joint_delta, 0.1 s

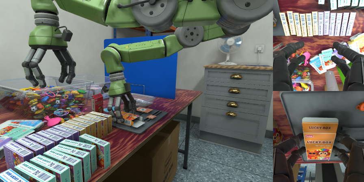R joints -33 28 35 19 150 113 -95, 482 97 29, -22 -1 -98, 1 -100 1, 61, tips 18 -39 146, 18 38 146, -18 38 146, -18 -39 147. L joints 17 10 67 34 56 -143 -50, 562 344 199, 0 0 -100, -1 100 0, 64, tips 19 40 147, 18 -40 147, -18 -40 147, -18 40 146. Torso joints 662. Base. Camera 98 622 269, 52 -83 -20, -85 -53 1

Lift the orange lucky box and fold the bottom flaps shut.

R500500500500500500500484t500504500i500494500m500496500r500506500 L500500500500500500500501t500500500i500500500m500500500r500500500 B500500500
